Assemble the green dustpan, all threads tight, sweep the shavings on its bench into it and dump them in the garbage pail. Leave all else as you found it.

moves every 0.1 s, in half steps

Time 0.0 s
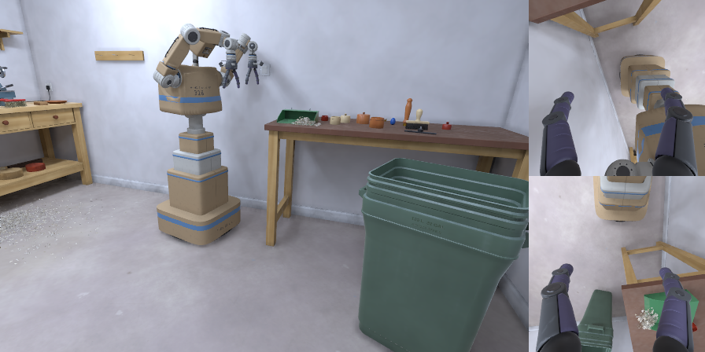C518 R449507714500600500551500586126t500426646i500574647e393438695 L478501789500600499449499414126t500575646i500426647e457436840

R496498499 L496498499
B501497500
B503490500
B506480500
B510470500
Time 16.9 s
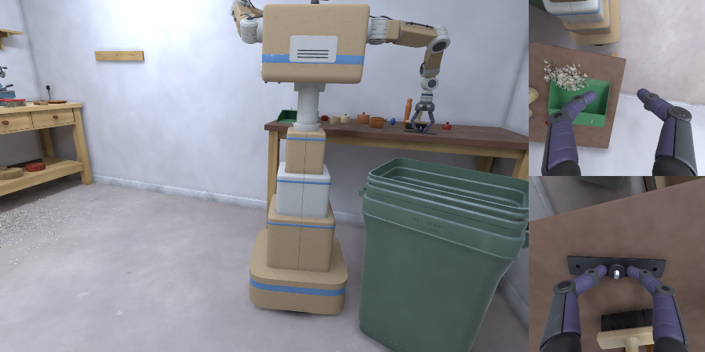C518 R714555645500600500416500554027t500477646i500521647e693448609 L511498697500600500401500511060t500539646i500462647e464408676

Rt500504500i500495500
Rt500504500i500495500
Rt500504499i500493498
Rt500514494i500477490
Rt500524488i500464480
Rt500527486i500461476
Rt500525488i500463479
Rt500518492i500471486
Rt500512496i500480492
Ri500481492
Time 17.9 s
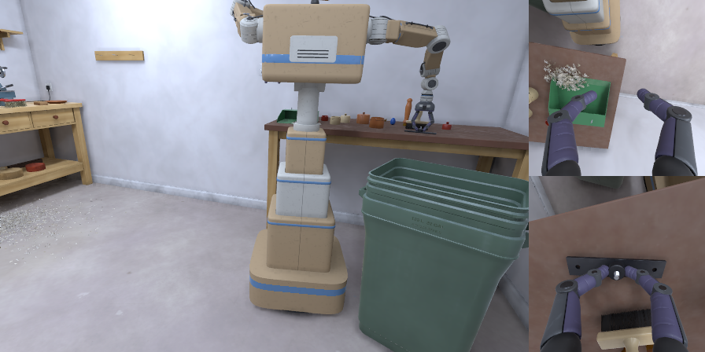C518 R714556645500600500416500554020t500481645i500517646e693448609 L511498697500600500401500511060t500539646i500462647e464408676

R497480497t500512496
R497452497
R481436512
R449436539t500514495i500479491
R425442560t500517493i500475489
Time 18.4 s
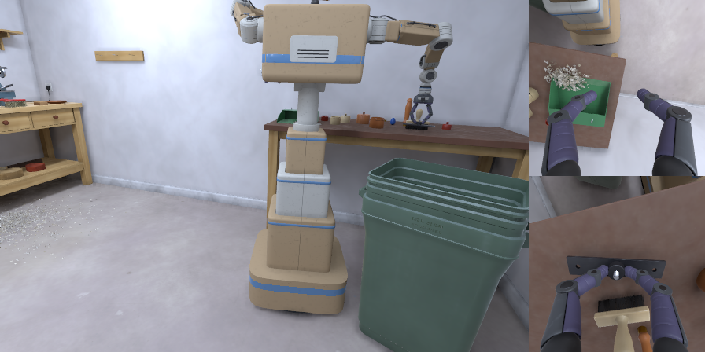C518 R709544649500600500416500554020t500481646i500517646e693446605 L511498696500600500401500511060t500539646i500462647e464408676

R418450568t500520492i500471486
R415452569t500523490i500467483
R416454565t500525488i500464480
R419454564t500527486i500461476
R416452567
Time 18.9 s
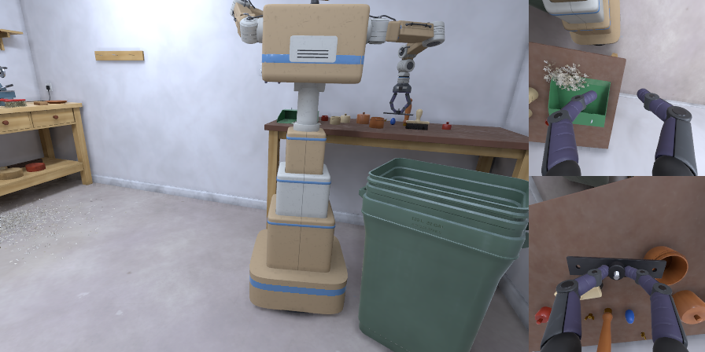C518 R687532667500600500416500554019t500482645i500517646e691442618 L511498697500600500401500511060t500539646i500462647e464408676

R416452565i500461477e475472574
R415450564e468458576
R418442542e470454557
R423428506e480444525
R433420469e492440493
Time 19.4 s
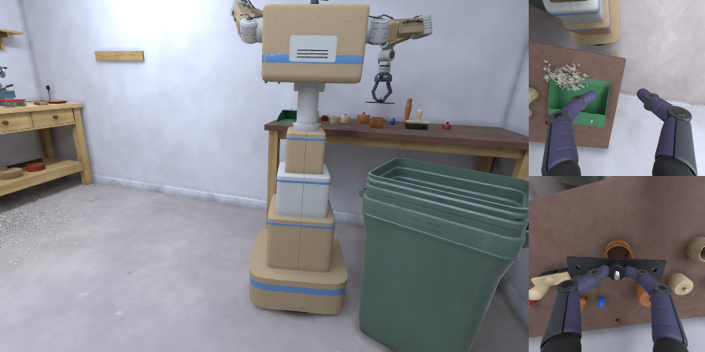C518 R665517680500600500416500554019t500482645i500517646e684430633 L511498697500600500401500511060t500539646i500462647e464408676

R450422439e501446468
R458422423e505446453
R459422419e504450448
R464440431e503464458
R476478455e501486479
